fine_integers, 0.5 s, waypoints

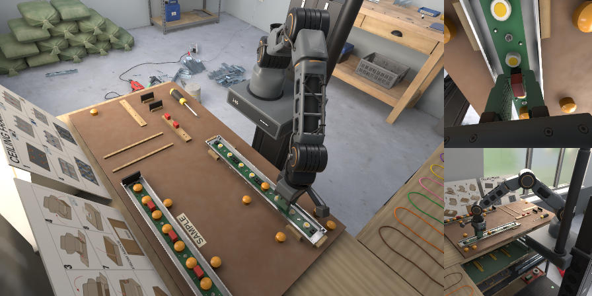R 394 414 57, 0 0 -100, 100 0 0, 21. Base. Camera 850 581 680, -50 -50 -71, -77 64 9
39392,41421,5720,-22201,-22180,34,2063,0,0,0

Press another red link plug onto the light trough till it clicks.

39694,39246,7860,-22232,-22178,35,2363,-2,1,-1
